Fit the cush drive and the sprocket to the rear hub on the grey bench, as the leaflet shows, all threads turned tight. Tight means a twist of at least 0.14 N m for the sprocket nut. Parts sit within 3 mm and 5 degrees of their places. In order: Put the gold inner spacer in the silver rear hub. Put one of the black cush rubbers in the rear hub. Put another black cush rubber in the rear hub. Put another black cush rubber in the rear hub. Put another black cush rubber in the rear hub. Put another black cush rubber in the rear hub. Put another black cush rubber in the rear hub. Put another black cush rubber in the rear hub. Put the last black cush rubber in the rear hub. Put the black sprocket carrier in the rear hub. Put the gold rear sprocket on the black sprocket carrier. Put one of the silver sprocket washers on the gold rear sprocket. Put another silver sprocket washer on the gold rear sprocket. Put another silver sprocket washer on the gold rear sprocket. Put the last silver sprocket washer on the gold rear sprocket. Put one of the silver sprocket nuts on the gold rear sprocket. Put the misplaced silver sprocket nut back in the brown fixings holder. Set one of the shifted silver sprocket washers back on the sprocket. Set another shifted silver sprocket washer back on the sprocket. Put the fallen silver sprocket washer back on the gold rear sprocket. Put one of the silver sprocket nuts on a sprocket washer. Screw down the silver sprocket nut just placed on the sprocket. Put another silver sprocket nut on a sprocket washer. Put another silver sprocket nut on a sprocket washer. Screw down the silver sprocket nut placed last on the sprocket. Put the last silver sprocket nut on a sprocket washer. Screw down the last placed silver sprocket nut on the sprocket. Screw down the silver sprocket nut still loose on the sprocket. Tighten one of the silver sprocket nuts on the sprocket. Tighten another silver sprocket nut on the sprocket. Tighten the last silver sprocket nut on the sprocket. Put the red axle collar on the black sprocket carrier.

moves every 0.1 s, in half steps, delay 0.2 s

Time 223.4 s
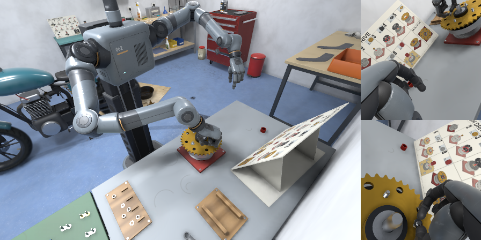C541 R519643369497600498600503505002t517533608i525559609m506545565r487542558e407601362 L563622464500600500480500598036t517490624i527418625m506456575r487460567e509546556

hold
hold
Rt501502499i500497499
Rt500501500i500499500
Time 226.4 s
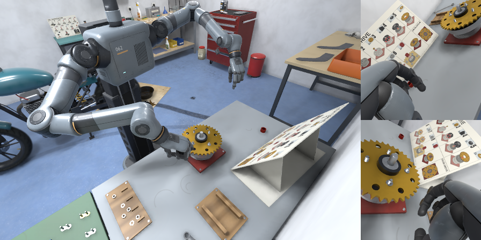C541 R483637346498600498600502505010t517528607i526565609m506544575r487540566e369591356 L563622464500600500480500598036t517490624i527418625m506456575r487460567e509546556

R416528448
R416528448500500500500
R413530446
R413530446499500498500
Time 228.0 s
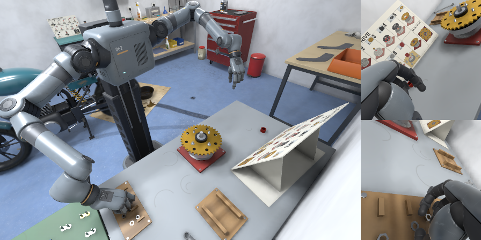C541 R431666315501600500600499505010t517528607i526565609m506544575r487540566e345586366 L563622464500600500480500598036t517490624i527418625m506456575r487460567e509546556

R500504500
R501508502
R501508502
R500508500
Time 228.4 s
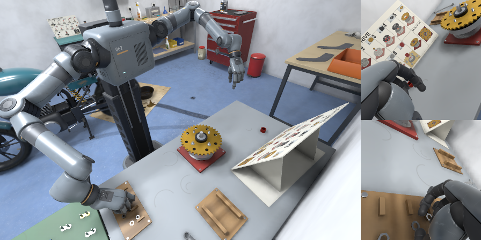C541 R431666315501600500600499505010t517528607i526565609m506544575r487540566e345586366 L563622464500600500480500598036t517490624i527418625m506456575r487460567e509546556

R500508500
R500508500
R502506499
R502506499
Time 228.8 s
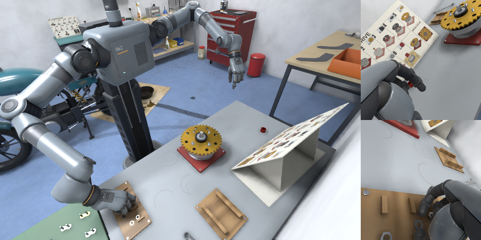C541 R431668315501600500600499505010t517528607i526565609m506544575r487540566e346588366 L563622464500600500480500598036t517490624i527418625m506456575r487460567e509546556

R500500500
Rt500499501
hold
hold
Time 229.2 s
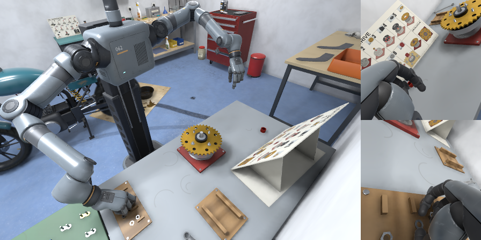C541 R431668315501600500600499505009t517528607i526565609m506544575r487540566e346588366 L563622464500600500480500598036t517490624i527418625m506456575r487460567e509546556

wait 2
Rt500505500i500495500
hold
R500502500i500495500
Ri500495500
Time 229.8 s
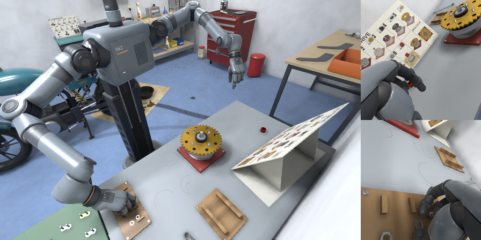C541 R431668315501600500600499505007t517530608i525563609m506544575r487540566e346588366 L563622464500600500480500598036t517490624i527418625m506456575r487460567e509546556

R500504500i500495500
Rt500497500i500499500
Rt500500499i500499499m500500499
R498504499t501502499i500498498m500500497r500500497
Rt501503499i500496498
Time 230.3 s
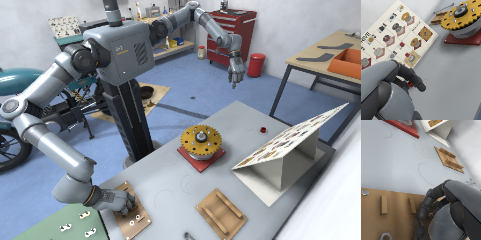C541 R432668315501600500600499505003t517532607i525558609m506544575r487540566e346588366 L563622464500600500480500598036t517490624i527418625m506456575r487460567e509546556

Rm500500497r500500497
Rt500503499m500500497r500500497
Rm500500497r500500497
Rm500500497
R500494500m500500497r500501498
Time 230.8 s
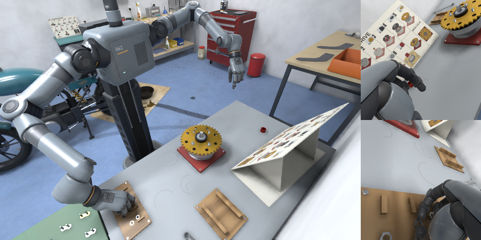C541 R432668315501600500600499505003t517532607i525558609m506544571r487540562e346588366 L563622464500600500480500598036t517490624i527418625m506456575r487460567e509546556

R500484500
R505466505500498500500m500500497r500501498
R514448513500492500500
R532446527500484500500
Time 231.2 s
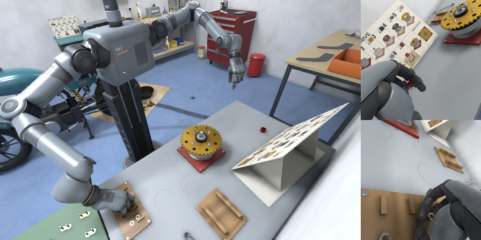C541 R432667315501600500600499505003t517532607i525558609m506544567r487541560e346587366 L563622464500600500480500598036t517490624i527418625m506456575r487460567e509546556

R555456545500474500500
R569466556501466502500
R573472557501464502500
R574472559500464500500
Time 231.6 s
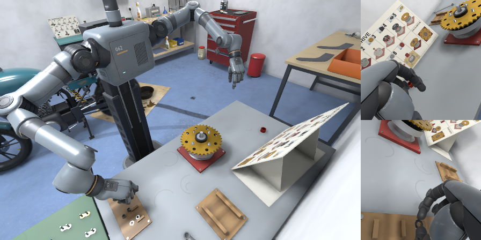C541 R439656321501600500599499517003t517532607i525558609m506544565r487541558e346583364 L563622464500600500480500598036t517490624i527418625m506456575r487460567e509546556

R574472561500464500500
R574472561500464500500
R574472559502464499500
R574472559502464499500
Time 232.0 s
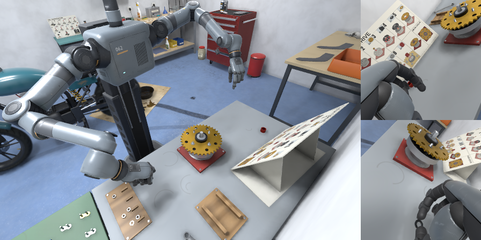C541 R455650334500600499590500543003t517532607i525558609m506544565r487541558e356587360 L563622464500600500480500598036t517490624i527418625m506456575r487460567e509546556

R574472559500464500500
R574472559500464500500
R572472560500464500500
R572472560500464500500e587502492
